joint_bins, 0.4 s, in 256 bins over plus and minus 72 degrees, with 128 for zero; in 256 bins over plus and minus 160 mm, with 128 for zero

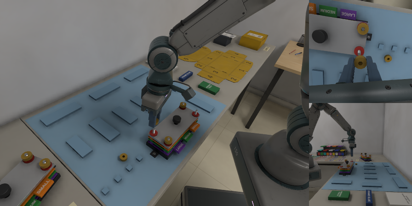R joints 27 18 22 118 -10 46 -158, 479 -56 131, 0 0 -100, 35 94 0, 23. Torso joints 470. Base. Camera 483 361 543, 0 -77 -63, -99 -8 9

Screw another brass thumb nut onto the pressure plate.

130 130 130 130 126 125 114 31 128 128 128 128
